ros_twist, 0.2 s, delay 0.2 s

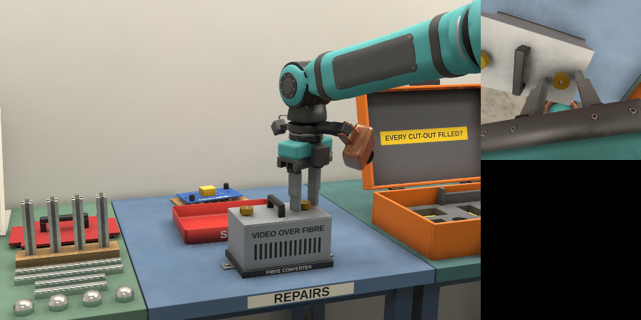R 568 57 116, 0 0 -100, 33 -94 0, 44. Camera -357 670 454, 87 -45 -23, -46 -89 0

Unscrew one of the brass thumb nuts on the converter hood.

twist: {linear: {x: 0.000, y: 0.000, z: 0.000}, angular: {x: 0.00, y: 0.00, z: 0.00}}
gripper: {position: 0.004}
